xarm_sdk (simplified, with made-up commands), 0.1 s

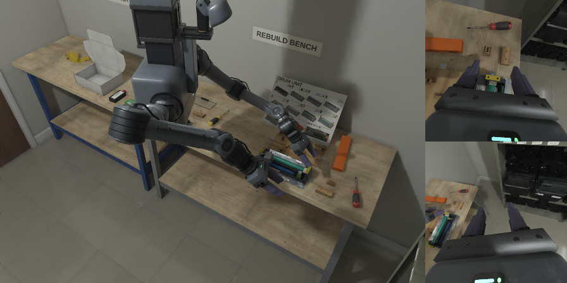R 482 -379 423, 77 0 -64, 1 -100 0, 49. L 664 70 136, 66 -29 -69, -41 -91 0, 69. Base. Camera 402 -1153 1316, -14 73 -67, 99 17 -2
right.set_servo_cartesian([482.4, -379.4, 423.4, 179.9, -49.9, 0.4])
right.set_gripper_position(440)
left.set_servo_cartesian([664.0, 69.6, 135.7, -179.9, -46.1, -24.0])
left.set_gripper_position(625)
base.move(0.0, 0.0, 0.0)

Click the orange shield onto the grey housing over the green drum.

right.set_servo_cartesian([482.4, -379.5, 423.4, 179.9, -49.9, 0.4])
left.set_servo_cartesian([664.0, 69.7, 141.7, -180.0, -46.2, -24.0])
base.move(0.0, 0.1, 0.0)
